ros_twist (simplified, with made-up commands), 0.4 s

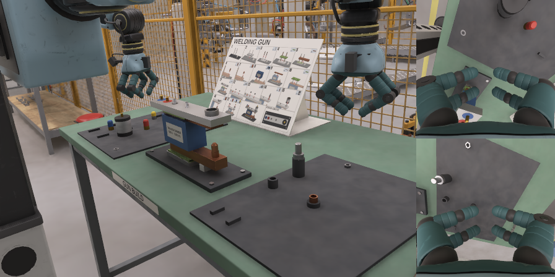R 460 -383 166, 0 0 -100, 32 -95 0, 18, tips 19 -17 109, 19 17 109, -19 17 109, -19 -17 109. L 319 236 139, 0 -1 -100, 88 48 -1, 20, tips 19 18 109, 19 -18 109, -19 -18 109, -19 18 109. Base. Camera -129 -778 381, 52 79 -33, 81 -58 -9

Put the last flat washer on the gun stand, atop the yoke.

right_twist: {linear: {x: 0.001, y: 0.000, z: 0.000}, angular: {x: 0.00, y: 0.00, z: 0.00}}
right_gripper: {position: 0.018}
right_thumb: {thumb_x: 0.000, thumb_y: 0.000, thumb_z: 0.000}
right_index: {index_x: 0.000, index_y: 0.000, index_z: 0.000}
right_middle: {middle_x: 0.000, middle_y: 0.000, middle_z: 0.000}
right_ring: {ring_x: 0.000, ring_y: 0.000, ring_z: 0.000}
left_twist: {linear: {x: -0.158, y: 0.007, z: -0.219}, angular: {x: 0.01, y: 0.00, z: 0.02}}
left_gripper: {position: 0.020}
left_thumb: {thumb_x: 0.000, thumb_y: 0.000, thumb_z: 0.000}
left_index: {index_x: 0.000, index_y: 0.000, index_z: 0.000}
left_middle: {middle_x: 0.000, middle_y: 0.000, middle_z: 0.000}
left_ring: {ring_x: 0.000, ring_y: 0.000, ring_z: 0.000}
cmd_vel: {linear: {x: 0.000, y: 0.000}, angular: {z: 0.000}}
